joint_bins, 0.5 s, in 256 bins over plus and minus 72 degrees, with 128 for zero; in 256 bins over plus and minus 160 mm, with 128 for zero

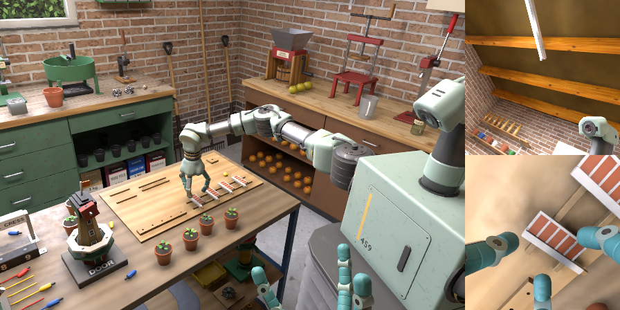R joints 83 82 -103 65 -106 84 15, 364 -687 62, 0 0 -100, -55 84 0, 53, tips 0 -32 146, 37 22 146, -25 14 146. L joints 15 22 -10 135 -30 35 -89, 340 116 475, 5 -56 82, -6 82 57, 142, tips 0 82 147, 71 -41 147, -71 -41 147. Torso joints 401. Base. Camera 557 379 813, -27 -84 -48, -96 28 5

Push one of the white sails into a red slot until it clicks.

119 125 128 124 136 120 129 95 128 128 128 128 128 128 128 128 128 128 128 128 128 128 128 128 255 128 128 128 128 128 128 128 128 128 128 128 128 128
